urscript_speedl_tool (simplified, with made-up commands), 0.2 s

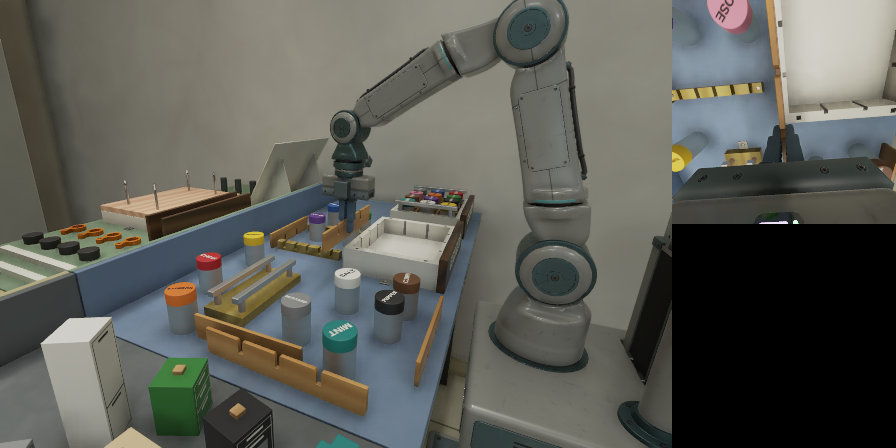R 29 250 778, -1 100 0, 91 1 -42, 5. Base. Camera 363, 0 30 95, 100 -2 0

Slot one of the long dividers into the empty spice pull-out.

speedl(in_tool([0.214, 0.119, -0.021, 0.00, 0.00, 0.00]), a=5)
rq_move(255)
set_base([0.000, 0.000, 0.00])
